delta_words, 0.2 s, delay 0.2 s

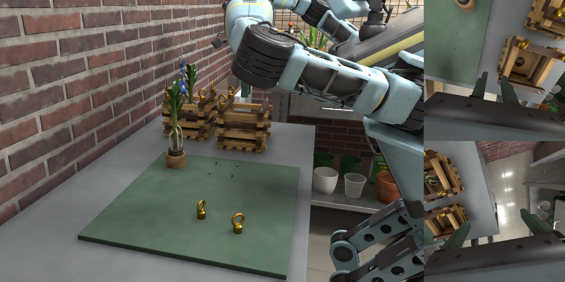R 126 146 1374, 0 100 0, 29 0 96, 110. L 96 235 982, -1 100 0, 23 0 97, 30. Base. Camera 433, 0 36 93, 100 0 0

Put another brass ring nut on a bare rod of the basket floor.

R right 0 L left 35 down 26 near 106 ccw 19 B500500500
